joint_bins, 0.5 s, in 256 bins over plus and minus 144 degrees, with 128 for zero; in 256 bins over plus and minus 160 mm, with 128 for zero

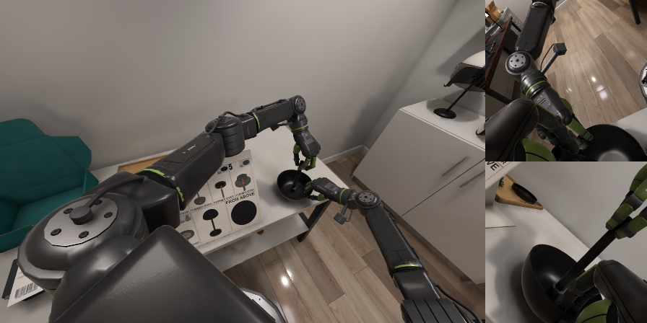R joints 47 5 -50 46 92 -47 -71, 572 68 50, 10 35 -93, 25 90 36, 0, tips 14 38 124, 24 50 124, 6 52 126, -10 43 56, -22 41 51. L joints 76 17 -73 34 109 -89 -96, 585 142 173, 1 -1 -100, 33 94 0, 8, tips 16 -35 124, 23 -54 124, 6 -62 125, -10 -43 56, -22 -42 51. Torso joints 464. Base. Head 37 46. Camera 89 48 674, 55 41 -73, 60 -80 0

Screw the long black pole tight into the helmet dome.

128 128 128 128 128 128 128 1 128 128 128 128 128 128 128 128 128 128 128 128 128 128 128 125 140 127 151 125 146 158 45 129 131 128 128 126 128 128 125 128 128 128 128 128 128 128 129 128 128 128 128 128
